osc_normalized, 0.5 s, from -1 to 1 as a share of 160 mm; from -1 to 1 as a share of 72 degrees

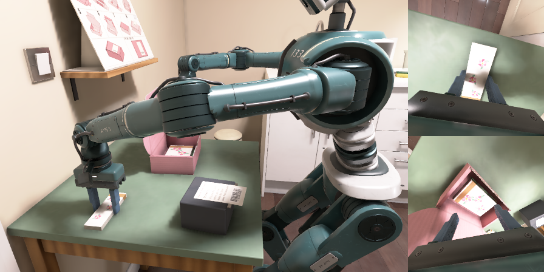R 479 -70 911, 4 32 -95, -91 41 10, 81. L 578 299 794, -1 1 -100, 100 8 -1, 44. Base. Camera 186 785 1217, 23 -90 -37, -97 -24 -2

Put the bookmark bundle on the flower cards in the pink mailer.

[0.042, -0.287, 0.208, 0.309, 0.297, -0.487, -0.13, -0.001, -0.001, 0.001, 0.000, 0.000, 0.000, 0.31, 0.000, 0.000, 0.000]
